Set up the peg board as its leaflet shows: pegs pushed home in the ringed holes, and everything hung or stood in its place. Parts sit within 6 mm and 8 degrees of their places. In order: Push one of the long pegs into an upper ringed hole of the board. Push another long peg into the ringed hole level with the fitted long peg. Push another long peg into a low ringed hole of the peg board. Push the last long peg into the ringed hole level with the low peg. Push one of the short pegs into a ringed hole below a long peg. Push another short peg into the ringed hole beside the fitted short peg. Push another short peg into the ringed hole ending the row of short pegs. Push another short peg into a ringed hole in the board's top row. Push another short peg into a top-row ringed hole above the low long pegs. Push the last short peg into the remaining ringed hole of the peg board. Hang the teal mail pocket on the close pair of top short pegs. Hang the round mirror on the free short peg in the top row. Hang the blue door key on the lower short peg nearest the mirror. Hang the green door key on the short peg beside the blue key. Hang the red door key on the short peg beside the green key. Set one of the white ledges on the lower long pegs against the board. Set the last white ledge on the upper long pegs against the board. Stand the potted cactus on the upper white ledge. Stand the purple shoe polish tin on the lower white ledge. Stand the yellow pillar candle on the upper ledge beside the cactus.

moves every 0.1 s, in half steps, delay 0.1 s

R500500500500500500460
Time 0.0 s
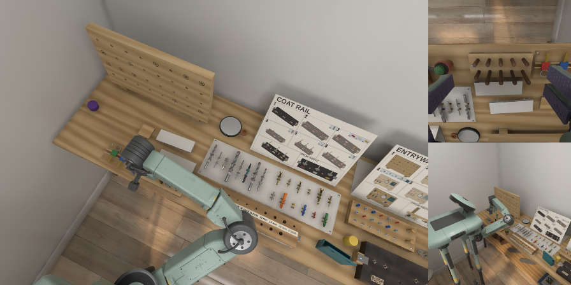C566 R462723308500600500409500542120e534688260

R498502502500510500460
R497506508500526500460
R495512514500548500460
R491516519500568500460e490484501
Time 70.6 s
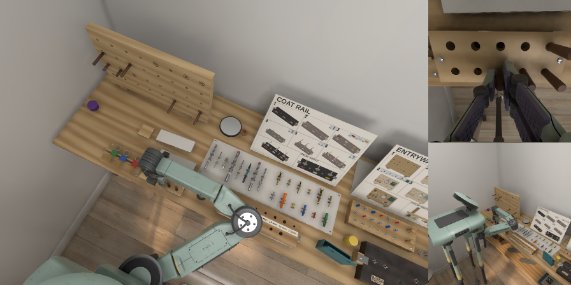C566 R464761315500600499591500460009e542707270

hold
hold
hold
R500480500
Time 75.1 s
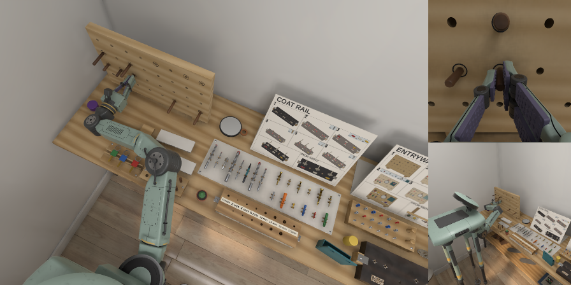C566 R426730418541500591591500459008e473704315

R503500508
hold
hold
R502500504500500500517
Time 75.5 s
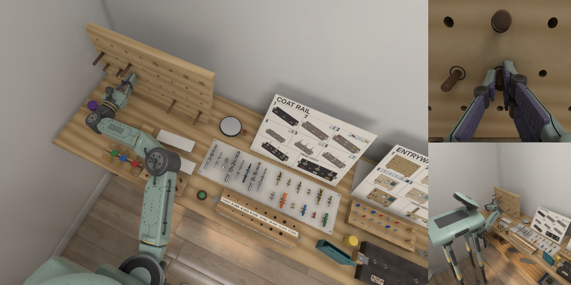C566 R426730419541500591591500459008e473704315

hold
hold
hold
hold
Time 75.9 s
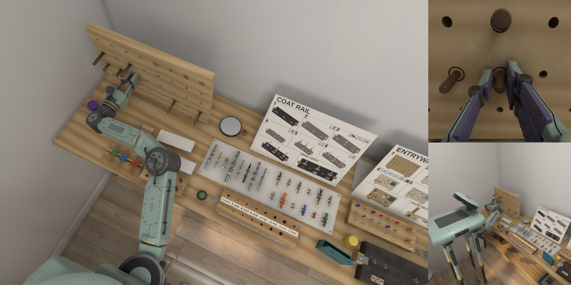C566 R427730420541500591591500459026e473704315

hold
R495500490
R488500473
R483500451498500502500e502482496
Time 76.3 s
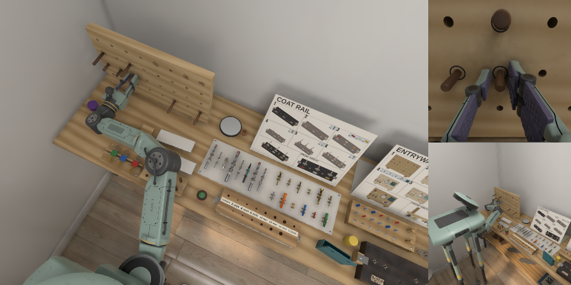C566 R426730417541500591591500459026e474704315

R477502431496500502500e507474491
R488504417488500505500
R510510413479502509500
R530512414471502512500
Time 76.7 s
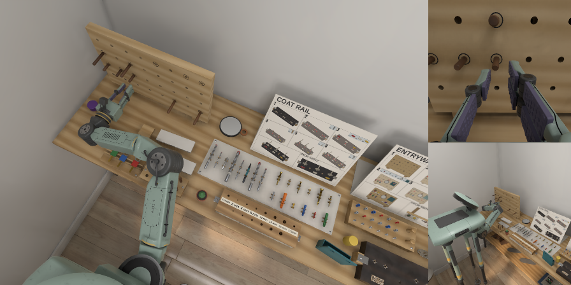C566 R424731401540509591591500459026e479698313

R541516421467502514500
R545516423465500514500
R547518421463500517500
R547516423465502516500
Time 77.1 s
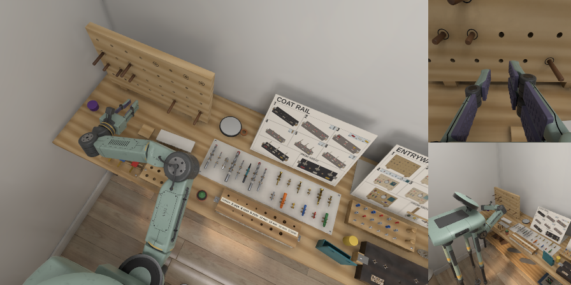C566 R432735384538535586592500460026e494694307

R545518423465502514500
R545518421463502515500e566494465
R545518421463502515500
R545516423465502514500
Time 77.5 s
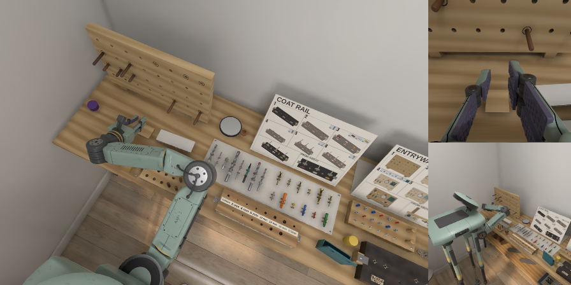C566 R441738368533558574591500459026e508693300

R545518421463500517500
R543516423463500517500
R543516423465500514500
R545516423465502514500
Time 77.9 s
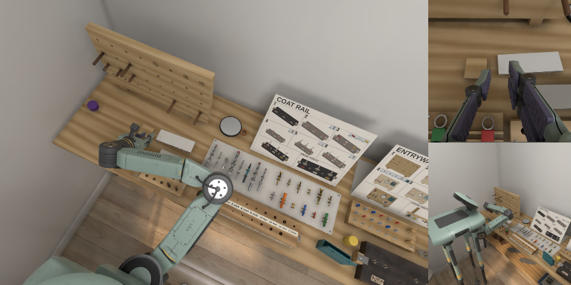C566 R450742351525578557592500460026e522697291

R545516421463502515500
R543516423463500515500e553512448
R545516419463500515500e552500438
R543514421465500514500e548508441
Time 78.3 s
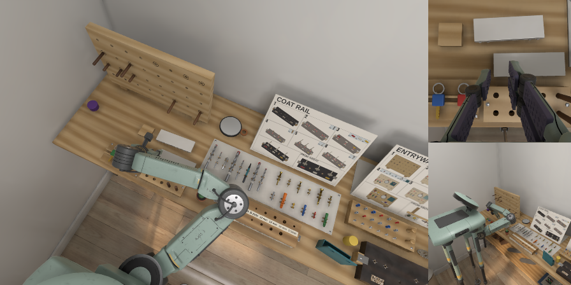C566 R460745335516592535591499460026e533700281

R543514419463500517500e548524443
R541514425465500516500e540508437
R539512429467502514500e536502437
R534510438471502512500e529510450
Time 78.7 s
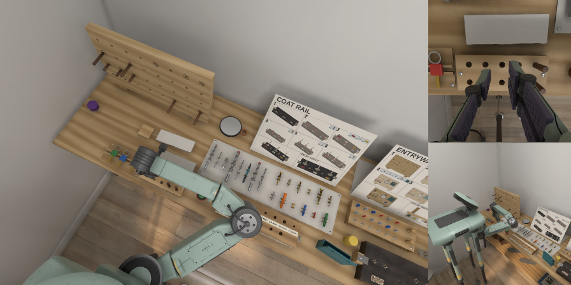C566 R468748319506599512591500459026e542702267

R529510448475500510500e523512458
R520506467482500507500e514500469
R507502483e505496486
R502500496e500494496
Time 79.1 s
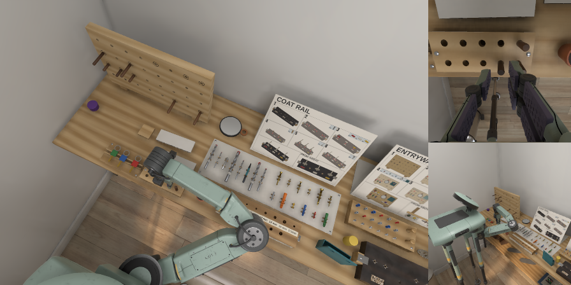C566 R472749311500600500591500459026e546703261

Re498498502
hold
R500506500
R500518500
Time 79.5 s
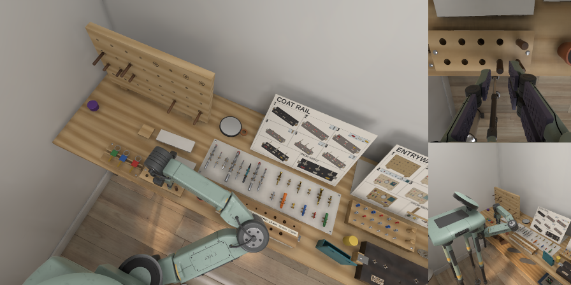C566 R472749311500600500591500459026e546703261

R500532500
R500544500
R500546502
R500540500
